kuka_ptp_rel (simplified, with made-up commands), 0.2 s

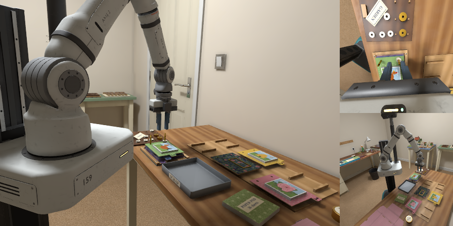R joints -77 33 118 0 29 120, 162 453 98, 0 1 -100, 67 74 1, 25. Torso joints 542. Base. Camera 477 -403 363, -31 93 -22, 94 32 4

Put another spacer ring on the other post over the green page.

PTP_REL {A1 -4.35, A2 0.34, A3 1.21, A4 -0.06, A5 -1.54, A6 4.41}
